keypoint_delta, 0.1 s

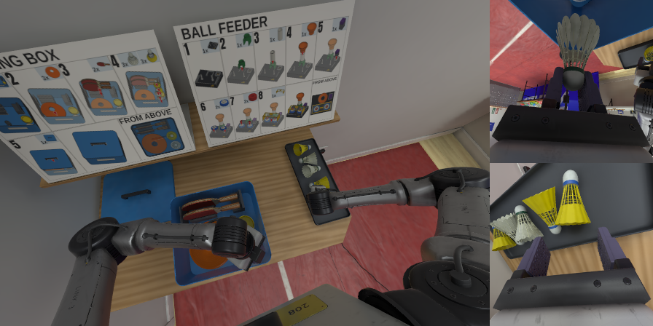R 313 761 174, 33 89 32, 4 32 -94, 72. L 31 587 -32, 37 90 -22, 53 -1 85, 25. Base. Head -21 67. Camera 1655, 0 92 40, 100 0 0

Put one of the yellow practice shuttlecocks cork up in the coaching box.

R507512499502496502506497503 L500500500498500497503500504
